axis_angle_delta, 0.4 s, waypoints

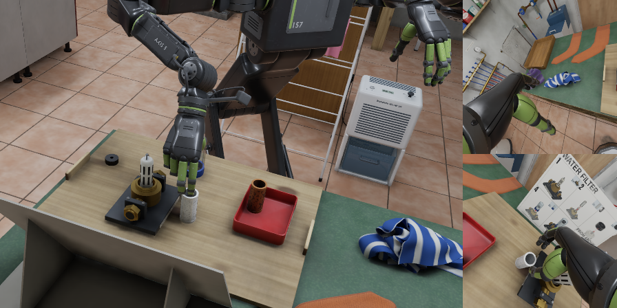R 465 -504 126, 1 2 -100, 84 -55 0, 50, tips 15 14 124, 24 80 125, 6 79 125, -10 40 66, -22 39 59. L 505 -12 363, 0 0 -100, -100 0 0, 96, tips 15 12 123, 21 -106 124, 4 -106 125, -13 -107 122, -28 -104 102. Base. Camera 1204 -847 777, -71 41 -57, 42 90 12

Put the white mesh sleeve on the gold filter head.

right position: 0.0 0.0 -0.5; rotation: -0.83 -0.44 0.33 0.2; thumb: 0.0 -0.1 0.0; index: 0.0 0.1 0.0; middle: 0.0 0.0 0.0; ring: 0.0 0.0 0.0; little: 0.1 0.0 0.1
left position: 0.0 0.0 0.0
